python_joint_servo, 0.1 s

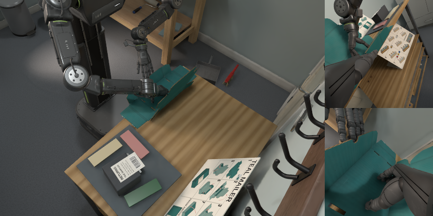R joints 54 32 -82 83 87 -46 -45, 478 -43 835, 0 0 -100, 10 100 -1, 60, tips 14 6 106, 17 78 107, 3 80 105, -10 83 102, -24 83 88. L joints 32 44 -94 129 -11 -64 68, 296 40 835, 9 -6 -99, -83 54 -11, 24, tips 47 -87 63, 23 -121 82, 4 -127 87, -13 -118 86, -33 -101 75. Torso joints 800. Base. Camera 928 -659 1868, -31 47 -83, 77 64 7
right.servo_j([0.943, 0.553, -1.439, 1.448, 1.513, -0.795, -0.780])
right.gripper.move(0.060)
right.move_thumb(0.014, 0.006, 0.106)
right.move_index(0.017, 0.078, 0.107)
right.move_middle(0.003, 0.080, 0.105)
right.move_ring(-0.010, 0.083, 0.102)
right.move_little(-0.024, 0.083, 0.088)
left.servo_j([0.551, 0.762, -1.640, 2.254, -0.187, -1.117, 1.195])
left.gripper.move(0.024)
left.move_thumb(0.047, -0.087, 0.063)
left.move_index(0.023, -0.121, 0.082)
left.move_middle(0.004, -0.127, 0.087)
left.move_ring(-0.013, -0.118, 0.086)
left.move_little(-0.033, -0.101, 0.075)
torso.move(0.800)
base.move(0.000, 0.000, 0.000)

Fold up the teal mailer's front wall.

right.servo_j([0.923, 0.546, -1.437, 1.421, 1.531, -0.783, -0.819])
right.gripper.move(0.057)
right.move_thumb(0.013, 0.007, 0.106)
right.move_index(0.017, 0.080, 0.106)
right.move_middle(0.003, 0.079, 0.105)
right.move_ring(-0.010, 0.084, 0.102)
right.move_little(-0.023, 0.084, 0.089)
left.servo_j([0.713, 0.749, -1.577, 2.250, 0.182, -1.182, 1.070])
left.gripper.move(0.025)
left.move_middle(0.003, -0.129, 0.085)
left.move_ring(-0.016, -0.124, 0.079)
left.move_little(-0.034, -0.104, 0.071)
torso.move(0.799)
